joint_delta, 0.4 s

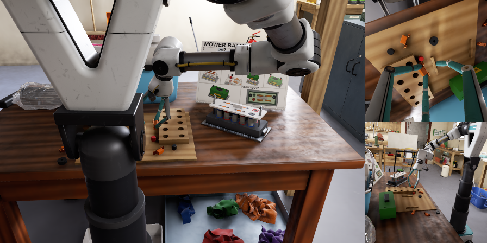R joints 51 38 -87 116 42 -69 37, 492 -23 85, 22 23 -95, 68 66 31, 38, tips 0 -20 199, 33 19 199, -17 7 199. Torso joints 480. Base. Camera -447 -154 596, 88 2 -47, 3 -100 0

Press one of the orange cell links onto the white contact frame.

R571563412520419403346485t500506498i500500500m507491497
